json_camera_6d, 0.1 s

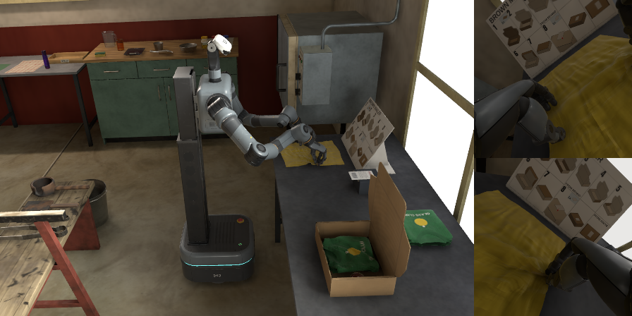R 440 16 2390, 4 87 50, 100 -5 1, 0, tips 15 37 124, 24 50 125, 6 51 125, -13 47 121. L 409 -88 2585, 5 88 48, -100 9 -5, 46, tips 17 -15 124, 26 -78 125, 6 -77 124, -15 -78 121. Base. Camera 1210, -4 -87 -48
{"right": {"position": [0.440, 0.016, 2.390], "rotation": [-0.029, -0.498, 0.867, 0.999, -0.048, 0.006], "gripper": 0.000, "thumb": [0.015, 0.037, 0.124], "index": [0.024, 0.050, 0.125], "middle": [0.006, 0.051, 0.125], "ring": [-0.013, 0.047, 0.121]}, "left": {"position": [0.409, -0.088, 2.585], "rotation": [0.082, 0.472, -0.878, -0.995, 0.087, -0.047], "gripper": 0.046, "thumb": [0.017, -0.015, 0.124], "index": [0.026, -0.078, 0.125], "middle": [0.006, -0.077, 0.124], "ring": [-0.015, -0.078, 0.121]}, "base": [0.000, 0.000, 0.000]}

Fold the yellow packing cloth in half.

{"right": {"position": [0.440, 0.016, 2.390], "rotation": [-0.028, -0.498, 0.867, 0.999, -0.047, 0.006], "gripper": 0.000, "thumb": [0.022, 0.073, 0.107], "index": [0.022, 0.029, 0.115], "middle": [0.006, 0.040, 0.119], "ring": [-0.013, 0.048, 0.121]}, "left": {"position": [0.409, -0.085, 2.587], "rotation": [0.082, 0.472, -0.878, -0.995, 0.087, -0.047], "gripper": 0.046, "thumb": [0.017, -0.015, 0.124], "index": [0.026, -0.078, 0.125], "middle": [0.006, -0.077, 0.124], "ring": [-0.015, -0.077, 0.121]}, "base": [0.000, 0.000, 0.000]}
